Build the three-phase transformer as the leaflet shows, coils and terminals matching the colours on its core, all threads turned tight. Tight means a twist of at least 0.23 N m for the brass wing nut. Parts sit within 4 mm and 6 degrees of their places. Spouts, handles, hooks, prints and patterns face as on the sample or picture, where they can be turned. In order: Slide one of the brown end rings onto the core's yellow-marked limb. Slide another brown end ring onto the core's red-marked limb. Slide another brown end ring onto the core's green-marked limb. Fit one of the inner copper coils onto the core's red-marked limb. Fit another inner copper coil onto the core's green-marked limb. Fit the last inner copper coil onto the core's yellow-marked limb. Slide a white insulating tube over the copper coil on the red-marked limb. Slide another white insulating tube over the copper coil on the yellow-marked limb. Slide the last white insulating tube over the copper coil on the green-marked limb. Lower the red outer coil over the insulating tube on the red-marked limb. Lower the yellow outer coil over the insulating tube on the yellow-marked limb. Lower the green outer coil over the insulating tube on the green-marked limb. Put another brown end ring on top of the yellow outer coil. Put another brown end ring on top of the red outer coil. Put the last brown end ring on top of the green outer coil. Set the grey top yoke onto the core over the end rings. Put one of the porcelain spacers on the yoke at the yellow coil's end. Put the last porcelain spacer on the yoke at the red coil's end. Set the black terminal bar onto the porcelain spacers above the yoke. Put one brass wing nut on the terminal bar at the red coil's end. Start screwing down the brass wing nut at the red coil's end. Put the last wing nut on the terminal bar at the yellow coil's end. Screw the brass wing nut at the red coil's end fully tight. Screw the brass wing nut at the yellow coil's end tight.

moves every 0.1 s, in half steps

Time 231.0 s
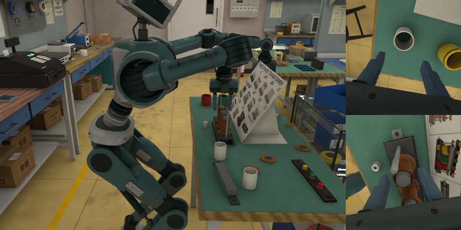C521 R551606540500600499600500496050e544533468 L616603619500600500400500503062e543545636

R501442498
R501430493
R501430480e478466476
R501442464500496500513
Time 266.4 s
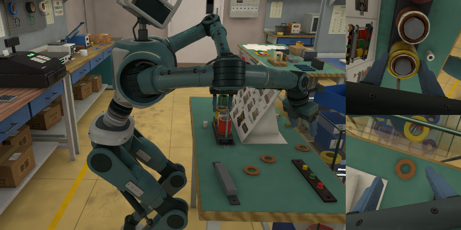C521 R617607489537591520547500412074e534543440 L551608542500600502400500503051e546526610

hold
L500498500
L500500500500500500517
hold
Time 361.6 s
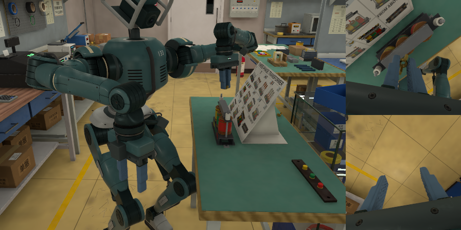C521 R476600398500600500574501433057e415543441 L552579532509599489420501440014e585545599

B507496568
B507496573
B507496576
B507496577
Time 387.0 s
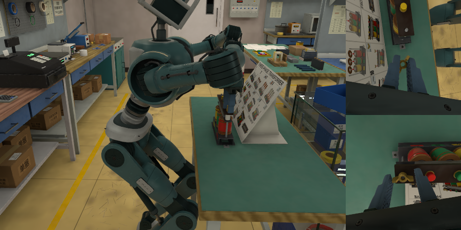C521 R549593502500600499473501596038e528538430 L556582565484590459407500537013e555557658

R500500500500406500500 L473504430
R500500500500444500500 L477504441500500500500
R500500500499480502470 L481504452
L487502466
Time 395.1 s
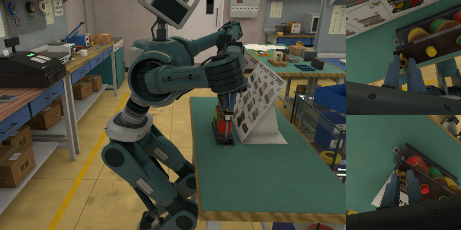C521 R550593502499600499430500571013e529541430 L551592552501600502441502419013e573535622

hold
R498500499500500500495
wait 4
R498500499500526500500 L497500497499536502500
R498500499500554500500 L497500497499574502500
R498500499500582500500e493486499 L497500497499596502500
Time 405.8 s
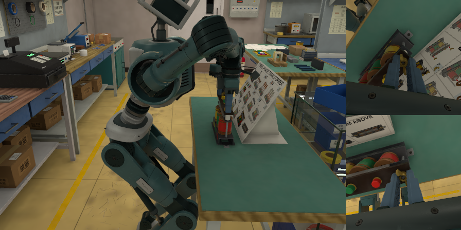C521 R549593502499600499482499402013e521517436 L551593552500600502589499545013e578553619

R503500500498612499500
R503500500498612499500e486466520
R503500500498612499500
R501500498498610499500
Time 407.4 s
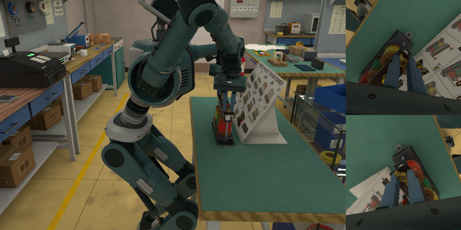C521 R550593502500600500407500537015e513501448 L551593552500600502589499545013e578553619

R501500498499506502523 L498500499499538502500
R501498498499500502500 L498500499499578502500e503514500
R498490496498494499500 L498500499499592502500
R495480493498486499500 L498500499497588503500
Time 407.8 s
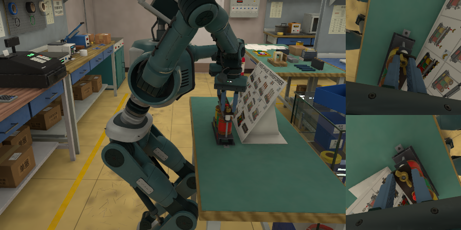C521 R550592501500600499406500534034e512501448 L552593552501600502600499500013e578555618

R494456482500482500500 L498500499497556503500
R491434471500480500500e459518449
R485426456500476500500e459542428
R483432443500474500500e460556424
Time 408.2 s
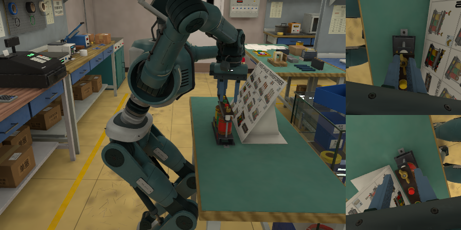C521 R547580495500600499402500519038e504506437 L552593552500600501597500476013e579557618

R479452432500470500500e459568425
R476474427499466502500e458570432
R479494432499468502500
R481504445499474502500
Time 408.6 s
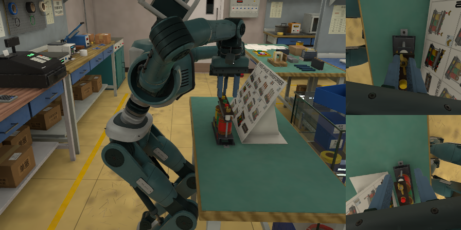C521 R543573480500600500400500495038e495520423 L552593552500600501597500476013e579557618

R487510463499484502500e482544472
R493510478500490500500e494534482
R498508490e498518490
L498500499500500500500
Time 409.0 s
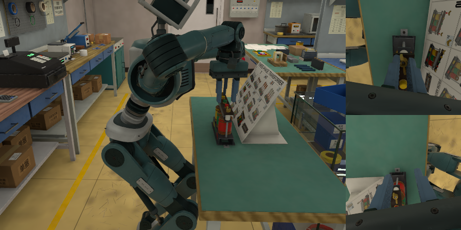C521 R541575475500600500401500486038e492528418 L552593552500600501597500476013e579557618

R500500500
hold
L498500499500498500525
L498500499499484502500
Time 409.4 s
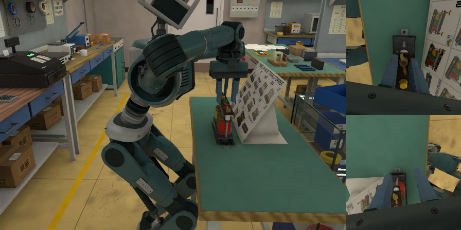C521 R541575475500600500401500487038e492527418 L551593552500600501597500477024e579557618

L498500499500464500500
R500500500 L499500502502438501500e498482509
L500500500502414501500
L502500501501400498500
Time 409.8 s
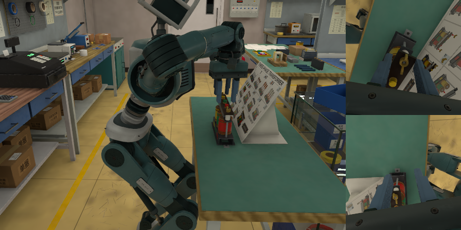C521 R541575475500600500401500487038e492528418 L551593552499600501595500530038e578554619

L500500500501392498500
L500500500502390501500e495476506
L500500500502390501500
L500500500501392498500
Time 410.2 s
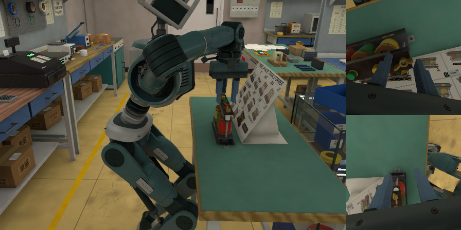C521 R541575475500600500401500487038e492528418 L551593552500600501542499591038e577549621

L500500500501392498500
L500500500503390500500e495472506
L500500500502390501500
L500500500501390498500
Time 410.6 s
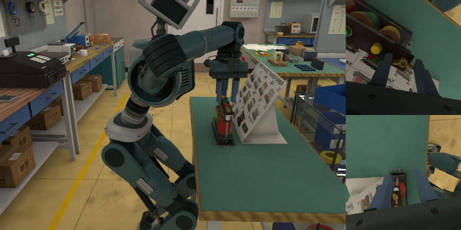C521 R541575475500600500401500487038e492528418 L551593552500600501461499592038e576544621

L500500500501390498500
L500500500500392500500e490472502
L500500500500390500500
L500500500502390501500
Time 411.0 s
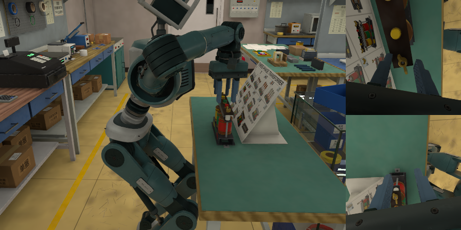C521 R541575475500600500401500487038e492528418 L551593552500600501406500534038e574538622

L500500500502390501500e490472502
L500500500501390498500
L500498500501390498500
L500500500500390500500
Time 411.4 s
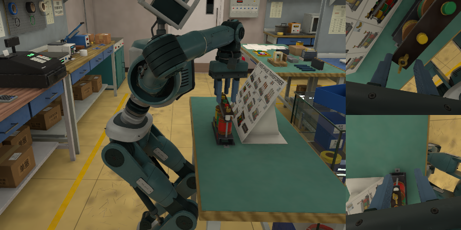C521 R541575475500600500401500487038e492528418 L551593552500600501412501453038e572532622

L500500500500390500500e486470498
L500500500503390500500
L500500500503392500500
L500500500500392500500e484470500
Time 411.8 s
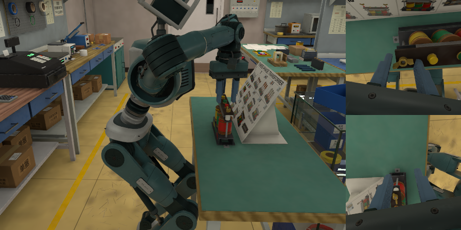C521 R541575475500600500401500487038e492528418 L551593552500600502475502403038e570526622

L502500501500390500500
L500500500501390498500
L500500500501390498500e481466494
L500500500501396498500
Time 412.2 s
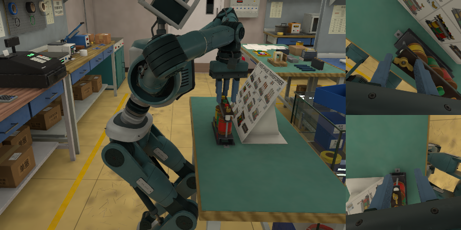C521 R541575475500600500401500487038e492527418 L551593552500600502555502417038e566519621

L500500500501408498500
L500500500500444500500
hold
hold
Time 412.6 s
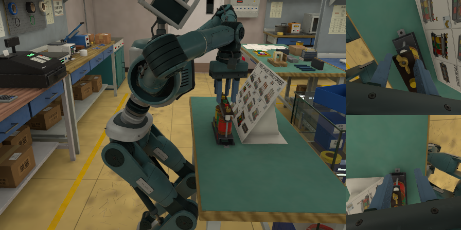C521 R541575475500600500401500487038e492527418 L551593552499600502580502440038e564516621

L500500500500500500500
L500500500500500500470
hold
hold
hold
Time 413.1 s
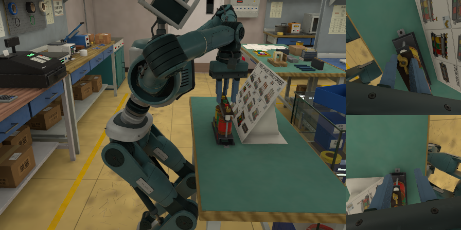C521 R541575475500600500401500487038e492527418 L551593552499600501580501440017e564516621

hold
hold
hold
L499500502500500500495
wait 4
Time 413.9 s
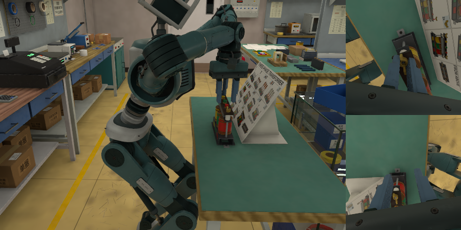C521 R541575475500600500401500487038e492527418 L551593552500600501580501440014e564516621

L500500500500528500500
L499500502500558500500e509514502
L499500502499584502500
L499500502499600502500
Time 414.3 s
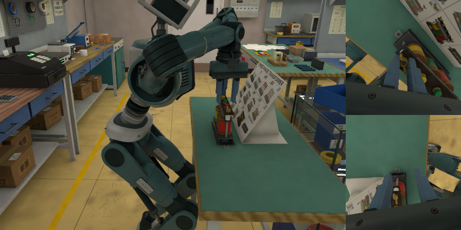C521 R541575475500600500401500487038e492528418 L551593552500600502543501410014e566519621

L500500500499608502500e516530503
L500500500499610502500
L500500500499610502500
L500500500499610502500
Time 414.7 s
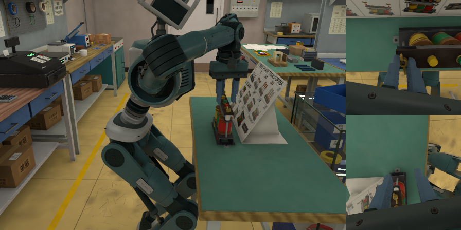C521 R541575475500600500401500487038e492528418 L551593552501600502462502407014e569526622

L500500500499608502500e513528503
L500500500499610502500
L500498500499610502500
L500498500500610503500e510524501
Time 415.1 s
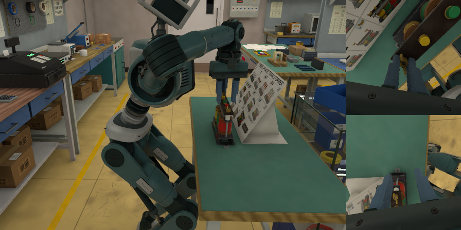C521 R541575475500600500401500487038e492528418 L551593552501600502406502466014e572532622

L500498500500610503500
L500498500499610502500
L498498499499610502500
L498498499499608502500e508524499
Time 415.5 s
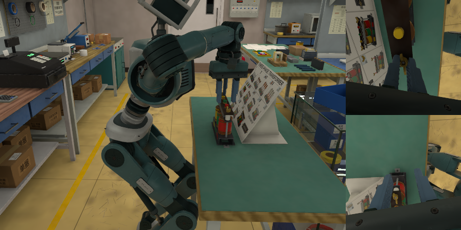C521 R541575475500600500401500487038e492528418 L551593552501600501412500547013e575539622

L498498499499610502500
L498498499499610502500
L497498500499610502500e506524500
L497498500499610502500
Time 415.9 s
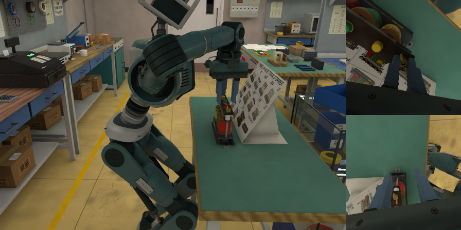C521 R541575475500600500401500487038e492528418 L552593552501600501475499597013e576544621

L497498500499610502500
L497498500499610502500e504520498
L497498500499612502500
L497498500499612504500
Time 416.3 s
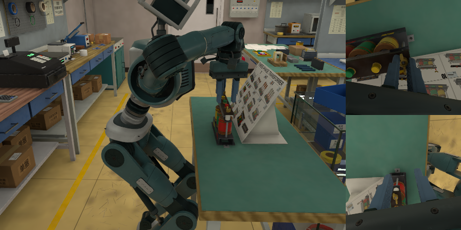C521 R541575475500600500401500487038e492528418 L552593552501600501555498583013e577549620

L497498500499610504500
L497498500499610502500e504520498
L497498500499610502500
L497498500499606502500
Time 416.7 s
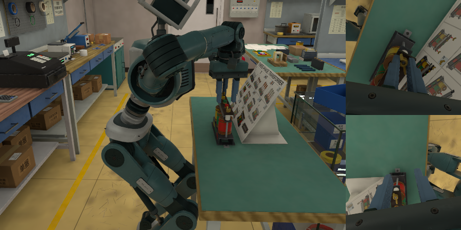C521 R541575475500600500401500487038e492528418 L552593552500600502599499516013e578554619

L497498500497592503500
L497498500497572503500
L497498500499540502500
hold
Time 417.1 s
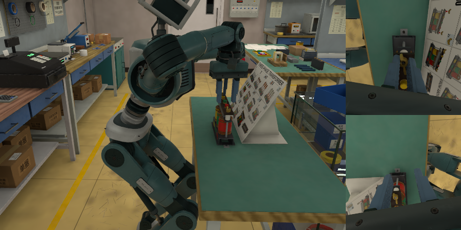C521 R541575475500600500401500487038e492528418 L552593552500600501596500473013e579558618

hold
L497498500500484503525e499492504
L497498500502464501500
L500500500500434500500
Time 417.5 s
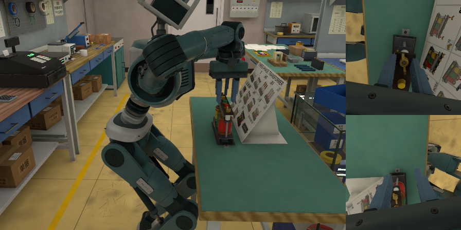C521 R541575475500600500401500487038e492528418 L551593552500600501600500492030e579556618

L500502500500410500500
L500500500502398501500e496478507
L500498500503394500500
L500500500503390500500
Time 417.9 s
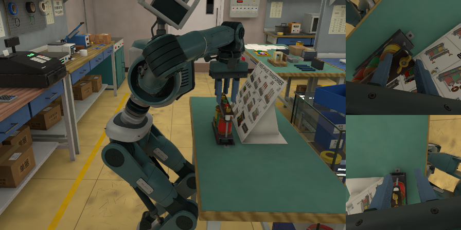C521 R541575475500600500401500487038e492528418 L551593552500600501577499564038e578552620

L500500500501390498500e496478505
L500500500501390498500
L500500500502390501500e494472508
L500500500502390501500
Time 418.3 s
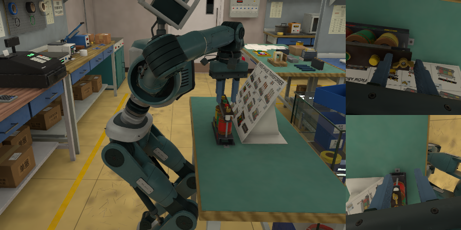C521 R541575475500600500401500487038e492528418 L551593552499600501504499600038e577547621

L500500500501390498500
L500500500501390498500
L500500500500390500500e492474506
L502500501502390501500
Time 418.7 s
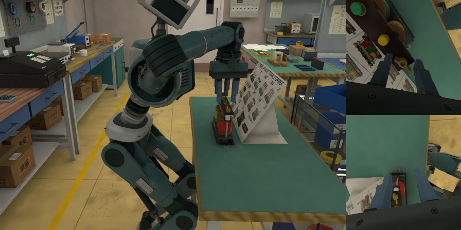C521 R541575475500600500401500487038e492528418 L551593552500600501429500570038e575542622

L500500500503390500500
L500500500503390500500
L500500500501390498500e490470502
L500498500500390500500
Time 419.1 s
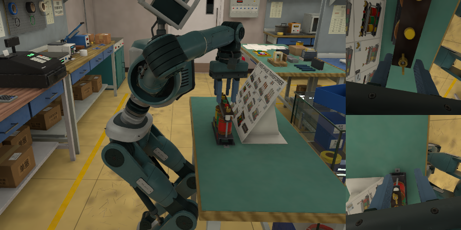C521 R541575475500600500401500487038e492528418 L551593552500600502400500494038e574536622

L500500500500390500500
L502500501503390500500e489472501
L500500500503390500500
L498500499501390498500
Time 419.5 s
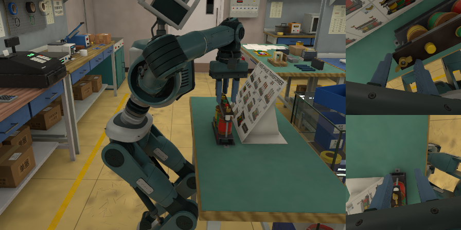C521 R541575475500600500401500487038e492528418 L551593552500600502437502422038e571530622

L500500500500392500500e486470501
L500500500500390500500
L500500500501390498500
L500500500501392498500e484468497
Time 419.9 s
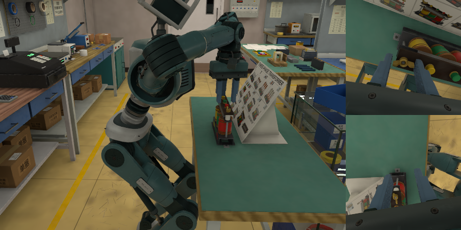C521 R541575475500600500401500487038e492528418 L551593552500600502516502401038e568524622

L500500500500392500500
L500500500500394500500
L500500500503404500500e481470494
L500500500501442498500
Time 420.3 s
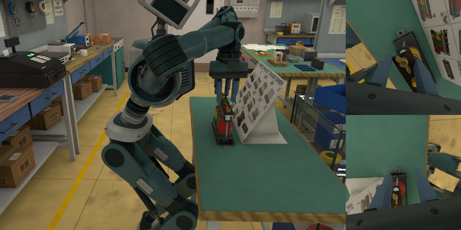C521 R541575475500600500401500487038e492528418 L551593552499600502578502437038e565517621

L500500500500480500500
hold
hold
hold
L500500500500500500470
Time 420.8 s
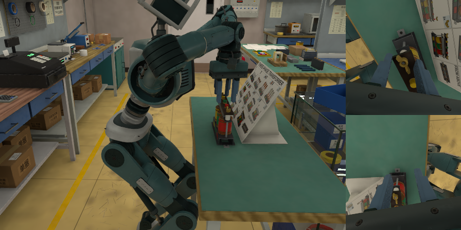C521 R541575475500600500401500487038e492528418 L551593552499600502580502440038e564517621

hold
hold
hold
hold
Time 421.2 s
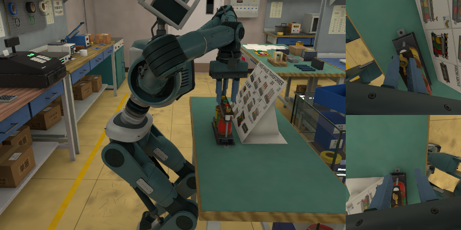C521 R541575475500600500401500487038e492528418 L551593552499600501580502440014e564517621

hold
hold
L500500500500500500495
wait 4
L500500500500526500500
L500500500500554500500
L500500500499578502500
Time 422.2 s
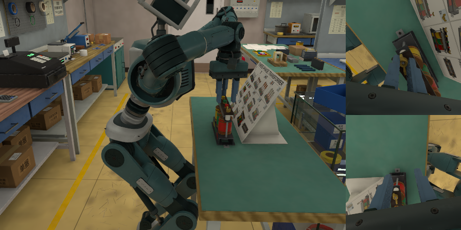C521 R541575475500600500401500487038e492528418 L551593552499600502567502426014e565518621

L500498500499598502500e516526506
L500498500499608502500
L500498500499610502500
L500498500497610503500e515530505
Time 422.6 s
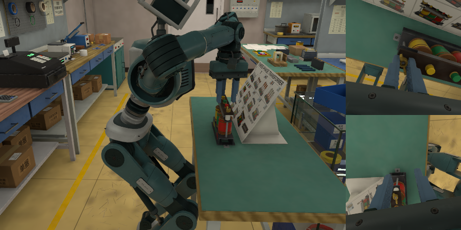C521 R541575475500600500401500487038e492528418 L551593552500600502495502400014e569525621

L500498500497610503500
L500498500499610502500
L500498500499610502500
L500498500497612503500e509526502
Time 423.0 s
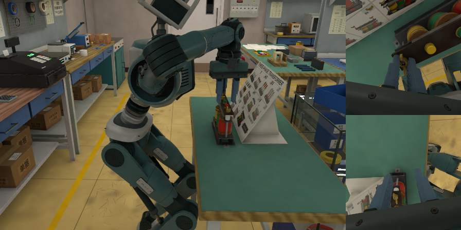C521 R541575475500600500401500487038e492528418 L551593552501600502423502437014e572532622

L500498500497610503500
L500498500499610502500
L500498500499612502500
L500498500499610502500e507522501
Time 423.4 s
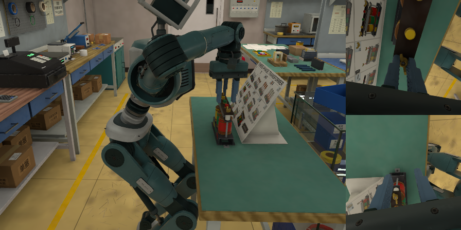C521 R541575475500600500401500487038e492528418 L551593552500600502401500515014e574538622

L498498499499610502500
L498498499499612502500
L498498499497610503500
L498498499497610503500e506524500
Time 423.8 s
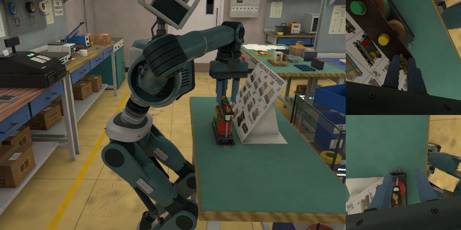C521 R541575475500600500401500487038e492528418 L551593552500600502444499583014e576543621

L498498499496612502500
L498498499496612502500
L497496500496610502500e503520500
L497496500499612502500
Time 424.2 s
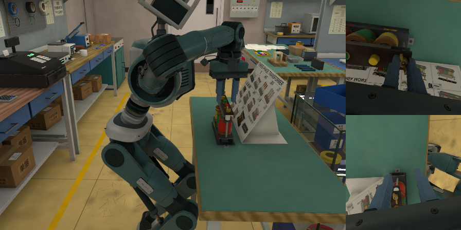C521 R541575475500600500401500487038e492528418 L552593552500600501524499597014e577548620

L497496500499610502500
L497496500497610503500
L497496500497608503500e503520500
L497496500499590502500
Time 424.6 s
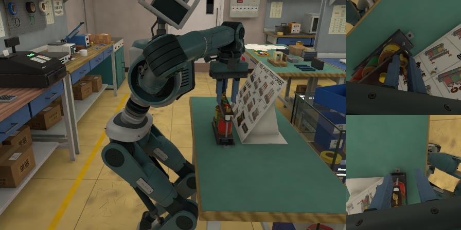C521 R541575475500600500401500487038e492528418 L552593552500600501587499549014e578553619

L497496500499566502500
L497496500499538502500
hold
hold
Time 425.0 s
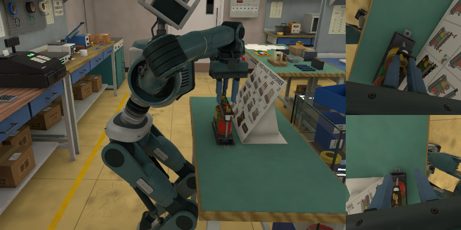C521 R541575475500600500401500487038e492528418 L552593552500600502598500520014e578555619

L497496500499516502500
L497496500499526502500
L497496500499520502500
hold
